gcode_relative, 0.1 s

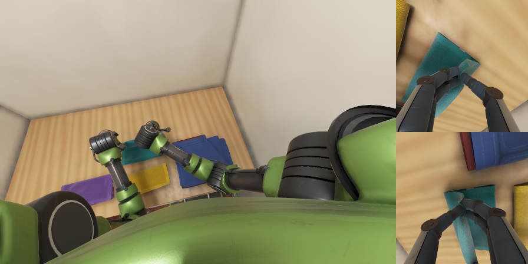R 458 136 911, 10 0 -99, -99 7 -10, 0, tips 0 -5 146, 12 10 147, -12 11 147. L 455 342 912, 10 0 -100, 83 55 8, 0, tips 0 5 146, 12 -12 147, -12 -12 147. Base. Head -12 64. Camera 93 -12 1652, 43 -9 -90, -21 -98 0

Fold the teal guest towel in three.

T1 G91 G1 X-7.7 Y-0.2 Z-8.1 A0.0 B0.0 C0.5 S0.2
T2 G91 G1 X-7.9 Y0.3 Z-8.4 A0.0 B0.0 C0.3 S0.0
